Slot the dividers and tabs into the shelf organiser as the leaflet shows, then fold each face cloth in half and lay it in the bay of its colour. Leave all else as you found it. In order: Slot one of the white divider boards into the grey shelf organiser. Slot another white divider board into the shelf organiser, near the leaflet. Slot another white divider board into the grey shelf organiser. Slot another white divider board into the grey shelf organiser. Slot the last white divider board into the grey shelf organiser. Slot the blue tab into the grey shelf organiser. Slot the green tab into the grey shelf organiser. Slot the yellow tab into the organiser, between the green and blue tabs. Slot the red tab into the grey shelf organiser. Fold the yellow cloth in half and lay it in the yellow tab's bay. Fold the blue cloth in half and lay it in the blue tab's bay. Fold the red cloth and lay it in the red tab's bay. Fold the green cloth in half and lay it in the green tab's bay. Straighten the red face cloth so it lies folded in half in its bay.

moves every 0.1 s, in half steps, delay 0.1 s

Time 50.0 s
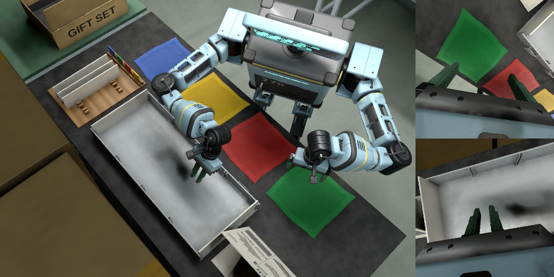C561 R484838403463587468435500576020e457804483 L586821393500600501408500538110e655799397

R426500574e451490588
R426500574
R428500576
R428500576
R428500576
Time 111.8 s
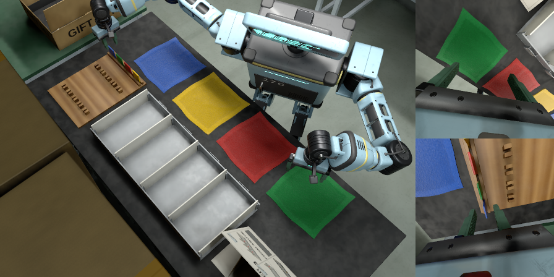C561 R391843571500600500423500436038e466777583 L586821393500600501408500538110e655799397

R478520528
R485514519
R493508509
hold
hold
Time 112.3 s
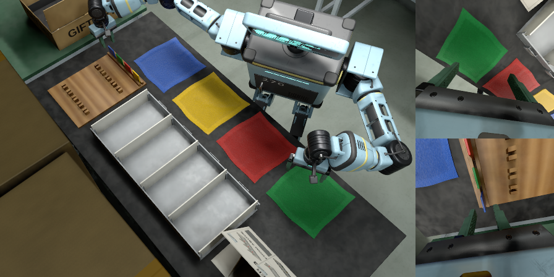C561 R388846576500600500423500436038e463780580 L586821393500600501408500538110e655799397

hold
R500506503499500502497
R500514503499500502489
R503524502
R503530502499498502496
R503532502
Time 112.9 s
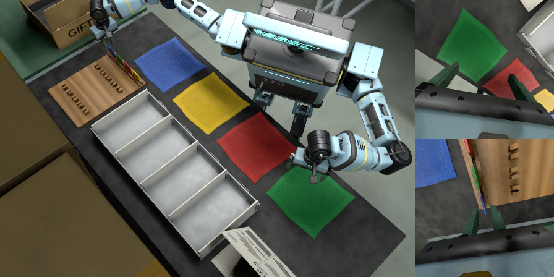C561 R388851577499600499424499435023e464781581 L586821393500600501408500538110e655799397

R502530501
R500524500
R500518500
R500510500
hold
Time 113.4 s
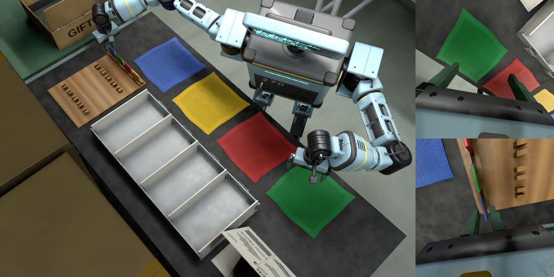C561 R389857577499600499424499435023e463783581 L586821393500600501408500538110e655799397

hold
R500500500500500500477
hold
hold
hold
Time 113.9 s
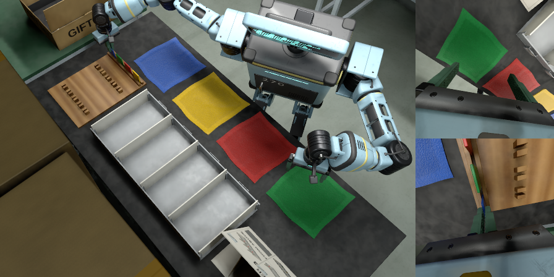C561 R389857577499600499424499435004e463783581 L586821393500600501408500538110e655799397

hold
hold
R500488500
R500476500
R502464501
R503454500
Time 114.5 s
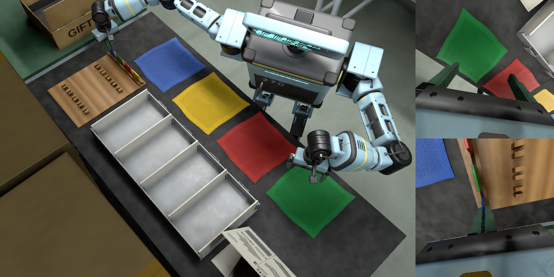C561 R389852577499600499424499435004e464781581 L586821393500600501408500538110e655799397

R504442498
R511434493
R526442477
R539460457
R551480438
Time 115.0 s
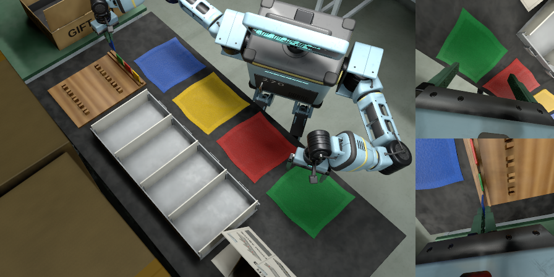C561 R394837572499600500424499435004e469774585 L586821393500600500408500538110e655799397

R560494427500500500500
R562500424
R563500423
R563500423e514490508
R563502423e508494506
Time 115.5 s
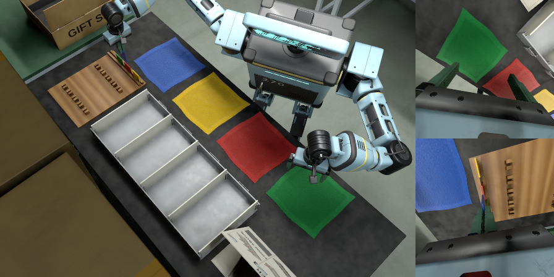C561 R411836551498600500424499435004e476769589 L586821393500600501408500538110e655799397

R563502423e504494501
R565502424e498494496
R563500423
R563500423500500500500
R565502421
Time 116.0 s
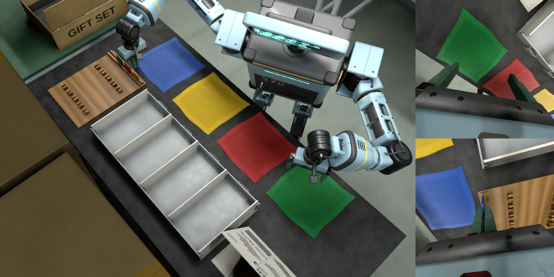C561 R428837530499600500424499435004e475767588 L586821393500600500408500538110e655799397

R563500423
R563500423
R563502423
R563502423e459524465
R563500423
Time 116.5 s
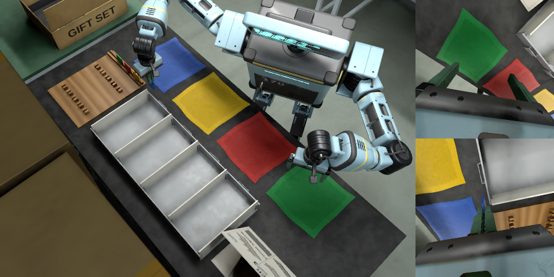C561 R445837508499600501424500435004e466770580 L586821393500600500408500538110e655799397

R563500423498502499500
R563500423
R563500423
R563500423
R563502423
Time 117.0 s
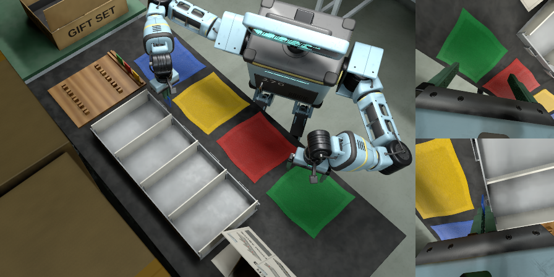C561 R462836487499600501424500435004e451783562 L586821393500600500408500538110e655799397

R563502423498500499500
R563500423e470594377
R563500423
R565500421e496562369
R566500422e504530378
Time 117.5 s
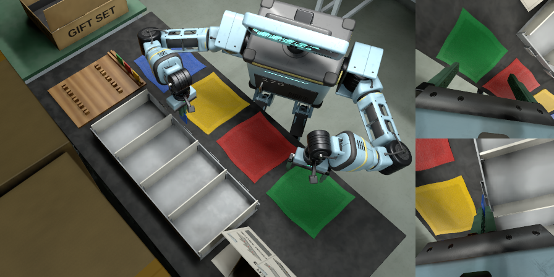C561 R479837466499600501424500435004e444806529 L586821393500600500408500538110e655799397

R565500421e509502385
R566500422e513484393
R563502423e518472402
R562504424e522466410
R554510431e526472421
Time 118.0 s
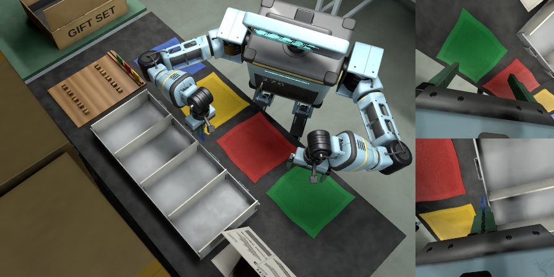C561 R497837445499600501424500435004e449802500 L586821393500600500408500538110e655799397

R547514440e528490433
R537516453
R528518464
R517516475
R510518487
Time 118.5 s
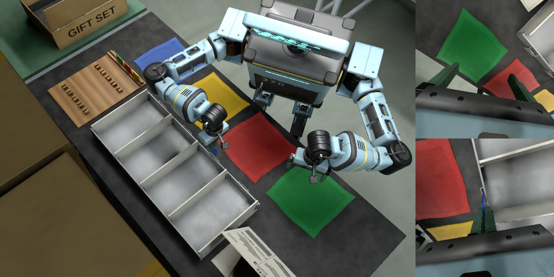C561 R505841433499600501424500435004e455802486 L586821393500600500408500538110e655799397

hold
R500504500
hold
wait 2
R500502500
R500504500
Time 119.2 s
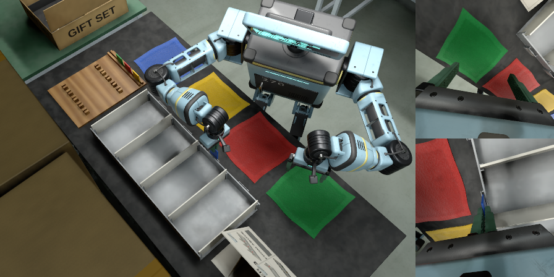C561 R506843432499600501424500435004e455803486 L586821393500600501408500538110e655799397

R501506498
R501508498
R500510500
R500510500
R500510500
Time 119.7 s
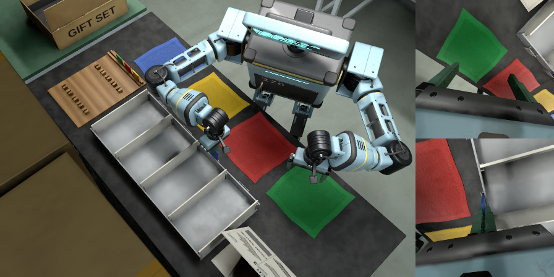C561 R506845432499600501424500435004e455804486 L586821393500600501408500538110e655799397

R498510499
R498510499
R500510500
R500510500
R500510500
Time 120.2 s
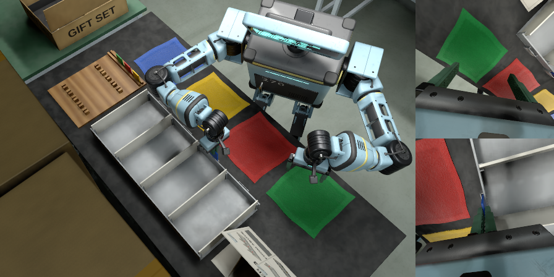C561 R506848432499600501424500435004e455806487 L586821393500600501408500538110e655799397

R500510500
R500510500
R501510498
R501496498
hold
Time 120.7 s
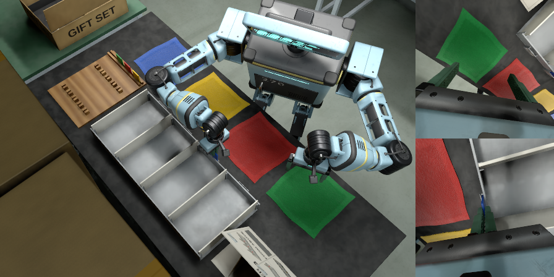C561 R506850432499600501424500435004e455807487 L586821393500600501408500538110e655799397

hold
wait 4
R500502500
R500506500
R500508500500500497500
R500510500
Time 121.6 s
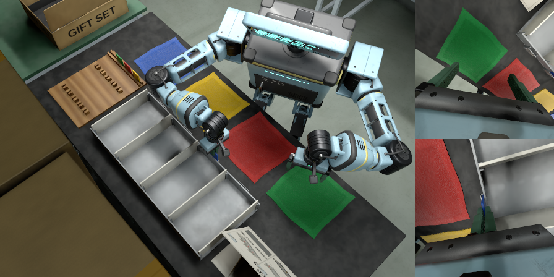C561 R506850432500600501424500435004e455807487 L586821393500600501408500538110e655799397

R500510500
R500510500
R500508500
R500508500
R500510500
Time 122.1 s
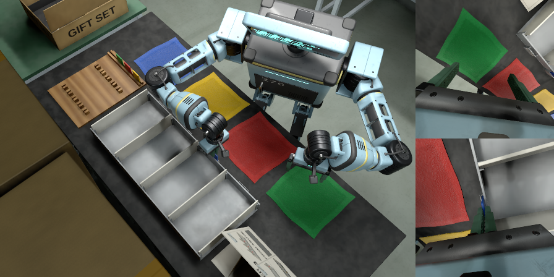C561 R506853432500600501424501435004e455808488 L586821393500600501408500538110e655799397

R500510500
R500508500
R500500500
hold
hold
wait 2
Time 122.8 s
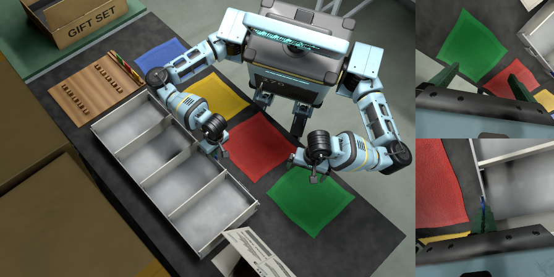C561 R506854432500600501424500435004e455809488 L586821393500600500408500538110e655799397

hold
hold
hold
R500502500
R500504500
hold
R500506500
R500508500
R500510500
hold
R500512500
R500514500
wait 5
R500508500500500500516
R500502500
hold
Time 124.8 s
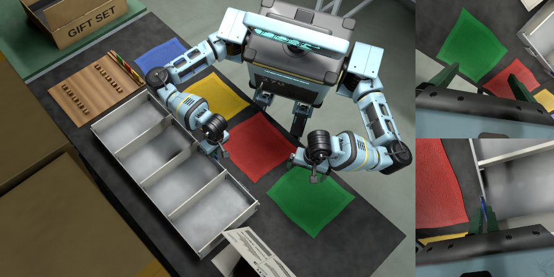C561 R506854432500600501424500435020e455809488 L586821393500600501408500538110e655799397

R500496500
hold
hold
hold
R500492500
R500482500
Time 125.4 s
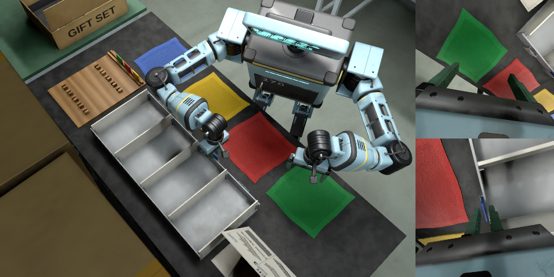C561 R506853432500600501424500435020e455808488 L586821393500600501408500538110e655799397

R500472500
R499466502500500500503
R493466512
R483472528
R473480545
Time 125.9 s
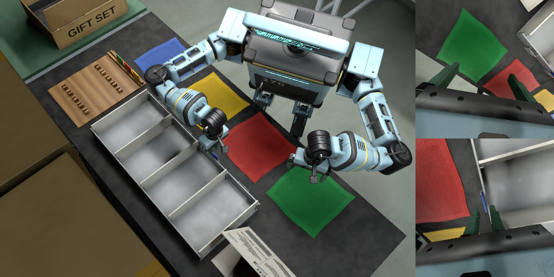C561 R504845435500600501424500435023e454805490 L586821393500600501408500538110e655799397

R461488559
R448494569
R440498573
R438500573
R438500573
